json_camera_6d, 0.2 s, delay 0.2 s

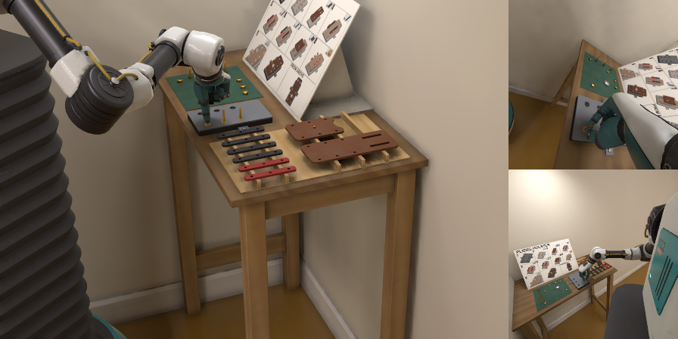R -108 -126 1871, 4 87 50, 2 -50 87, 0, tips 15 37 124, 16 54 126, 6 44 70, -10 40 62, -21 39 56. Base. Camera 851, -4 -87 -50
{"arm": {"position": [-0.108, -0.126, 1.871], "rotation": [-0.999, 0.022, 0.036, 0.020, -0.499, 0.866], "gripper": 0.000, "thumb": [0.015, 0.037, 0.124], "index": [0.016, 0.054, 0.126], "middle": [0.006, 0.044, 0.070], "ring": [-0.010, 0.040, 0.062], "little": [-0.021, 0.039, 0.056]}, "base": [0.000, 0.000, 0.000]}

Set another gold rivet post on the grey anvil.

{"arm": {"position": [-0.107, -0.127, 1.870], "rotation": [-0.999, 0.021, 0.035, 0.020, -0.498, 0.867], "gripper": 0.007, "thumb": [0.015, 0.032, 0.124], "index": [0.015, 0.062, 0.126], "middle": [0.006, 0.044, 0.072], "ring": [-0.010, 0.040, 0.064], "little": [-0.021, 0.039, 0.058]}, "base": [0.000, 0.000, 0.000]}
